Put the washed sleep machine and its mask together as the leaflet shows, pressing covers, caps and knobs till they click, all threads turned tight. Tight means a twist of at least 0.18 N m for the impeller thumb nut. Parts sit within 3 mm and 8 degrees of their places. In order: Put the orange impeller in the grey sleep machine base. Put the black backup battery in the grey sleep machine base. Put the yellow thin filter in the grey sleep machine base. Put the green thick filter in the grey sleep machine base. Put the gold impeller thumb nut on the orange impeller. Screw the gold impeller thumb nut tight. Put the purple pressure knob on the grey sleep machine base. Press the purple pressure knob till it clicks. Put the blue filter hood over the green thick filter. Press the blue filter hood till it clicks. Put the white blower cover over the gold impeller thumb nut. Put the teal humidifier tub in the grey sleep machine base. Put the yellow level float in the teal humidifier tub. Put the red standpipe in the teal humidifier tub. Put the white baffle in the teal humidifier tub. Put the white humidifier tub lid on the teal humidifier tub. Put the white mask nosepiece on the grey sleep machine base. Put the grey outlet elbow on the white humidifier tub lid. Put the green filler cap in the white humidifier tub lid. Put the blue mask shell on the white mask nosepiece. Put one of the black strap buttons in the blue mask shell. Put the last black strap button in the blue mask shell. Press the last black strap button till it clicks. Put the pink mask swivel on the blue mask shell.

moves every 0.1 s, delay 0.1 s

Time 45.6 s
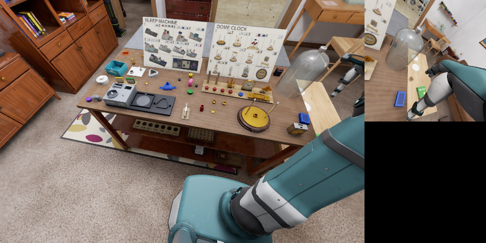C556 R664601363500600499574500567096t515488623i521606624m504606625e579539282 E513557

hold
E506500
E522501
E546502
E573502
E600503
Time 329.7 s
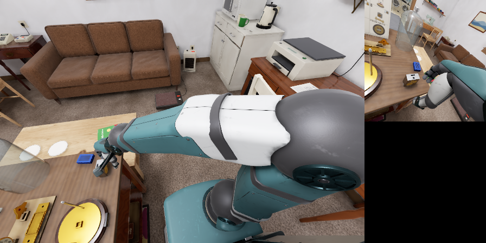C550 R432625309487598486419497558053t515513624i521581625m504581625e536531274 E487551

B508500500
B514500500
B520500499
B526500499
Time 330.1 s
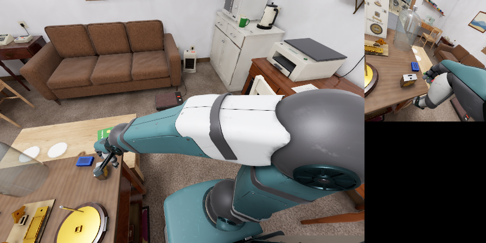C550 R432625309487598486419497558053t515513624i521581625m504581625e536531273 E487551

B531500500
B536500500
B542500500
B547500500
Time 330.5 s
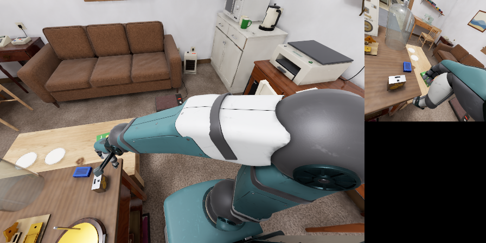C550 R432625309487598486419497558053t515513624i521581625m504581625e536531274 E487551

B551500500
B555500500
B559500500
B563500499
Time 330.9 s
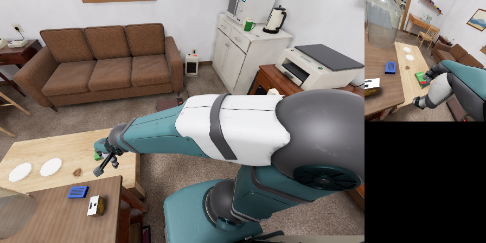C550 R432625309487598486419497558053t515513624i521581625m504581625e537531271 E487551

B566500499
B568500499
B570500500
B572500500
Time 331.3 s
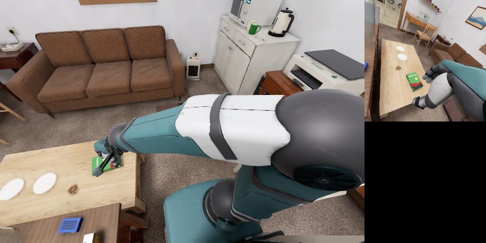C550 R432625309487598486419497558053t515513624i521581625m504581625e537531271 E487551

B574500500
B575500499
B575500499
B574500499
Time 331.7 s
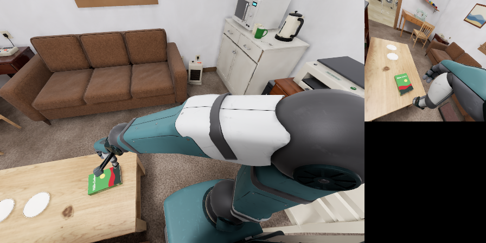C550 R432625309487598486419497558053t515513624i521581625m504581625e537531270 E487551

B573500499
B572500500
B571500500
B569500500
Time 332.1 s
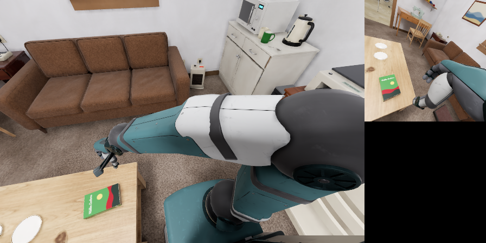C550 R432625309487598486419497558053t515513624i521581625m504581625e537531270 E487551

B566500499
B562500499
B559500499
B556500500
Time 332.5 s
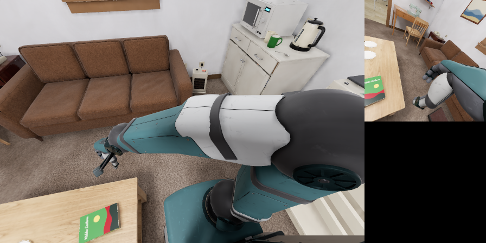C550 R432625309487598486419497558053t515513624i521581625m504581625e537531271 E487551

B552500500
B547500500
B542500500
B537500500
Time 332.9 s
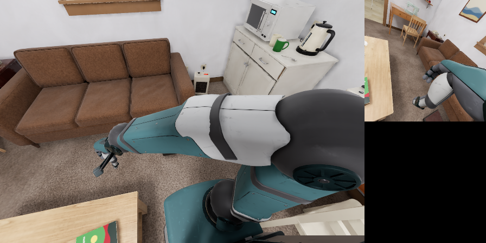C550 R432625309487598486419497558053t515513624i521581625m504581625e536531272 E487551

B532500500
B527500499
B521500499
B515500500
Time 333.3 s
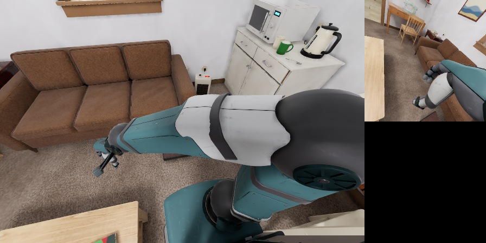C550 R432625309487598486419497558053t515513624i521581625m504581625e536531273 E487551

B509500500
B504500501
B501500504
B501500511
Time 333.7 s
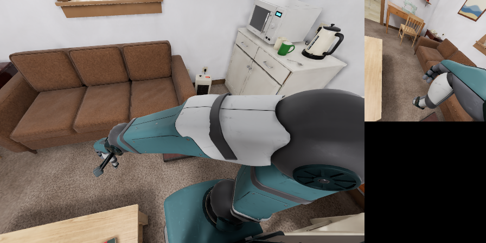C550 R432625309487598486419497558053t515513624i521581625m504581625e536531274 E487551

B502500518
B503500526
R500500499 B505500532
R500500499501499500500 B506500539
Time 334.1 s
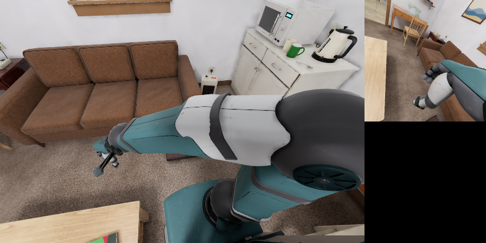C550 R432625309487598486419497558053t515513624i521581625m504581625e536531274 E487551

B506500545
R500500499500500500500 B507500551
B508500557
B509500562
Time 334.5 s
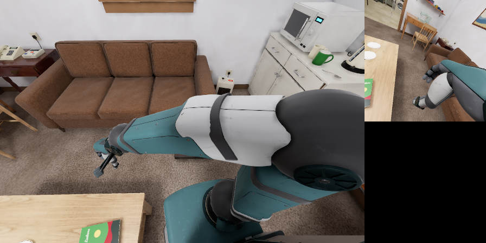C550 R432625309487598486418497557053t515513624i521581625m504581625e536531274 E487551

B510500567
B511500571
B511500575
B511500579
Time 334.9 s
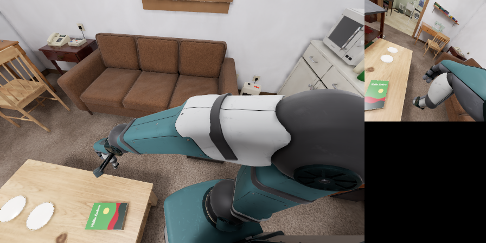C550 R432625309487598486418497557053t515513624i521581625m504581625e536531274 E487551

B512501582
B512501583
R499500500 B512501585
B512501585
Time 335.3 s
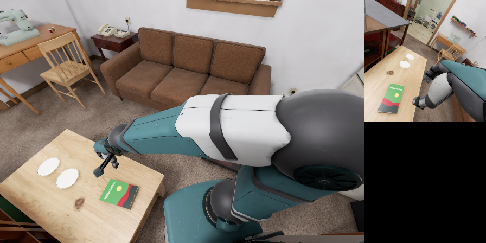C550 R432625309487598486418497557053t515513624i521581625m504581625e537531274 E487551

R500500499 B513501586
B513501585
B512501585
B512501583
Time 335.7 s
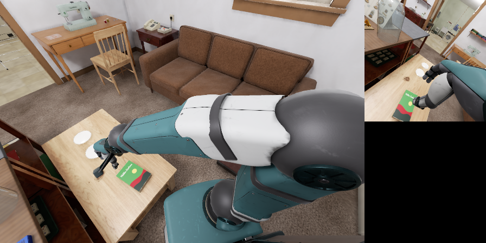C550 R432625308487598486418497557053t515513624i521581625m504581625e536531274 E487551

B512501580
B511501577
B511501573
B510501569
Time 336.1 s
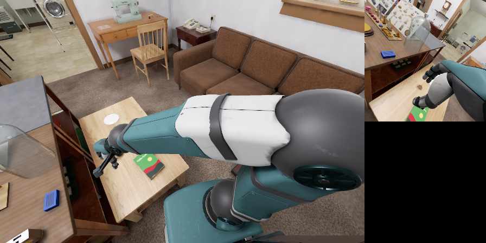C550 R432625308487598486418497557053t515513624i521581625m504581625e536531274 E487551

R500500501 B509500564
B509500560
B508500554
B507500549
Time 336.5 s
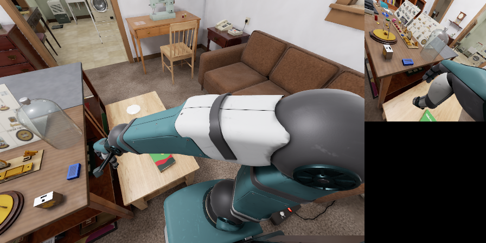C550 R432625309487598486418497557053t515513624i521581625m504581625e536531274 E487551

B506500542
B506500536
B504500529
R501500501 B503500521
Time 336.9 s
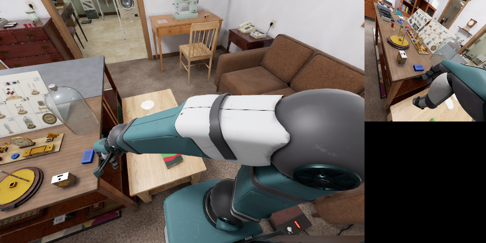C550 R432625309487598486418497557053t515513624i521581625m504581625e536531274 E487551

B502500514
B501500507
hold
hold
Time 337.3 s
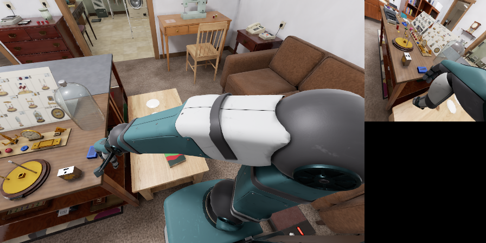C550 R432625309487598486418497558053t515513624i521581625m504581625e536531274 E487551

hold
B500500500 E502500
E516498
E542494
E575490
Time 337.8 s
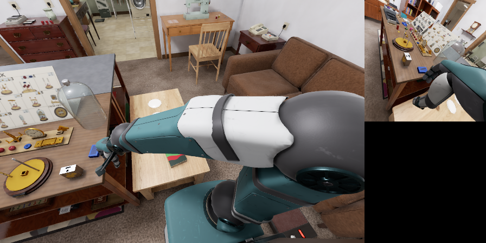C550 R435625311486598487420497560053t515513624i521581625m504581625e537531273 E489550

E606485
E632482
E648480
E654479
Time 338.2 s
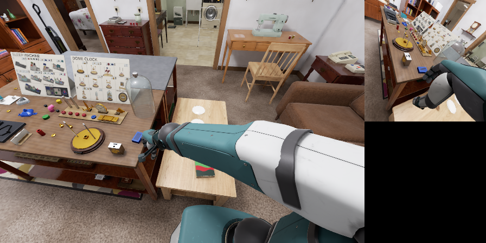C546 R475626332482598494455497589053t515513624i521581625m504581625e550532252 E515547

E649479
E634481
E610485
E578489
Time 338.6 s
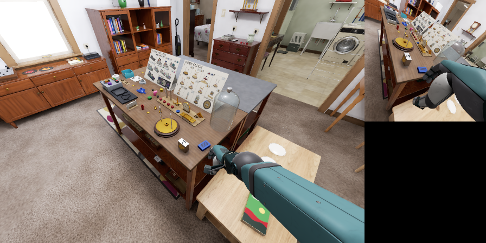C541 R538628327482598506516497599053t515513624i521581625m504581625e552534219 E551542

E544494
hold
hold
hold
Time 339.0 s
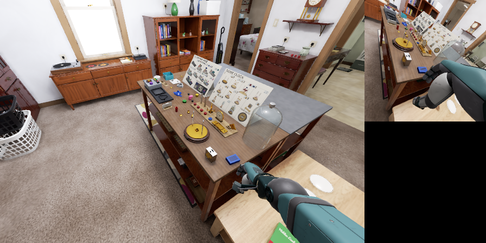C540 R556628318484598509536497593053t515513624i521581625m504581625e548534209 E563540

hold
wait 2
R502503506500497497500
R504508513500493494500
R508514525500488490500
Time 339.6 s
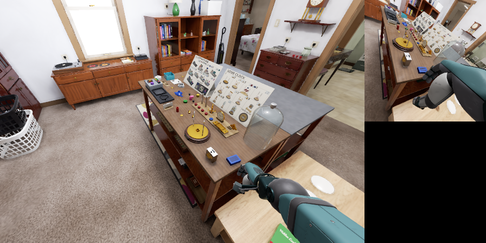C540 R557629319485598509535496594053t515513624i521581625m504581625e548534210 E563540

R511518534500484486500
R514523541500480482500
R516525545500478480500
R517525548500477479500
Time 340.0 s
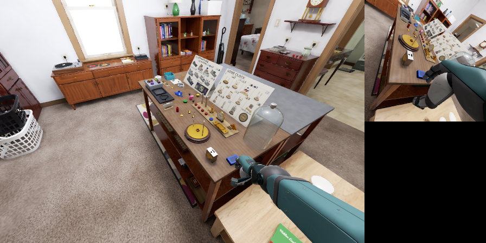C540 R562636332503600507511493599053t515513624i521581625m504581625e550536227 E563540

R518524548500478479500
R517522545500479480500
R515519540500482482500
R512513530501487487500
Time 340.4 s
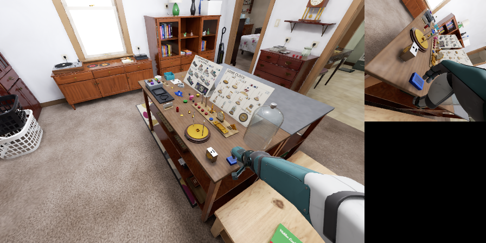C540 R570646352530595511477496597053t515513624i521581625m504581625e554545248 E563540

R508508519501491491500
R504503509
hold
hold
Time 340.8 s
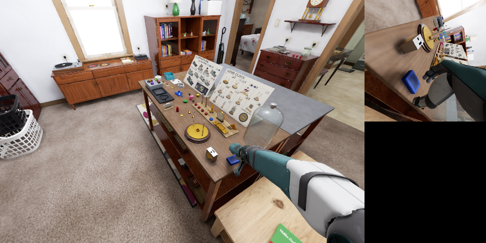C540 R574650362541590516463500593053t515513624i521581625m504581625e555550257 E563540

hold
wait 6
R499503502
R498506504
R497511506499501501500
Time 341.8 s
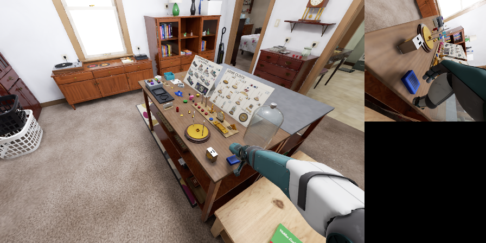C540 R574651362541590517463500593053t515513624i521581625m504581625e555550257 E563540

R496513508499501502500
R496516508499501502500
R496517506500501502500
R498514503
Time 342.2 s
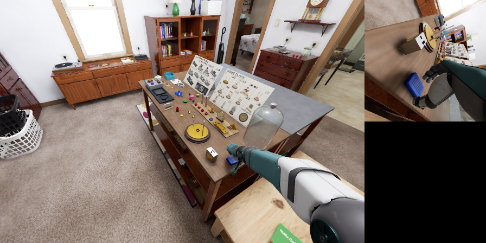C540 R573657365539591515464501593053t515513624i521581625m504581625e555554262 E563540

R499511501
R499508500500500500500
R500505500
hold
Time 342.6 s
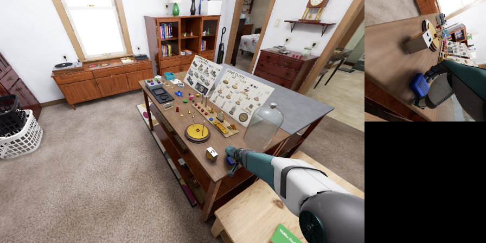C540 R572662366539591515465500594053t515513624i521581625m504581625e556557265 E563540

hold
Rt500506500i500495500m500495500
hold
Rm500495500
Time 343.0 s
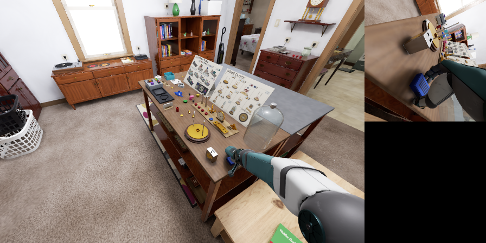C540 R572662366539591515465500594049t515515624i521580625m504579625e556557265 E563540

Rt500504500i501495500m500495500
Rt500504500m500495500
Ri500495500m500495500
R500501499t500499500i500495500m500501500
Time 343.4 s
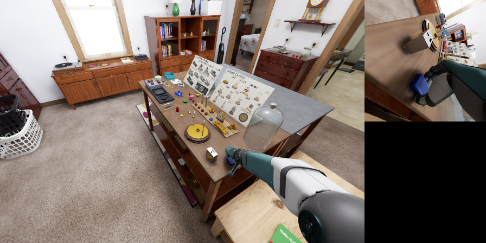C540 R572662366539591515465500594041t515519624i521576625m504574625e556557265 E563540

Ri500495500
Ri500495500
Rt500508499i500496499m500497499
Rt502523495i500488497m500492498
Rt503535489i500480494m500488497
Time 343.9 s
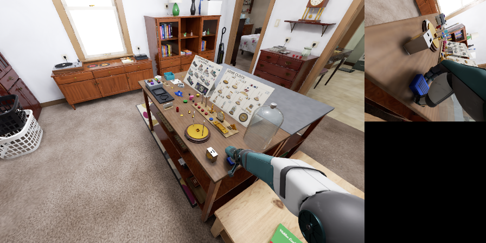C540 R572662366539591515465500594040t515518624i521573625m504574625e556557265 E563540

Rt503535488i500477493m500487496
Rt503535488i500476493m500486496
hold
Ri499476493
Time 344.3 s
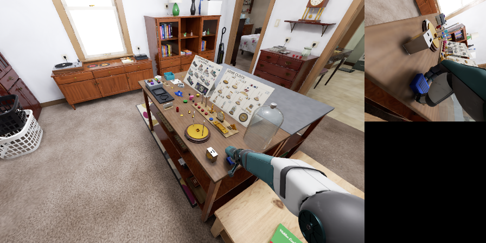C540 R572662366539591515465500594036t515522624i521573625m504573625e556557265 E563540

hold
R501500500
R501497500
R500491497t503532489i500479494m501488497
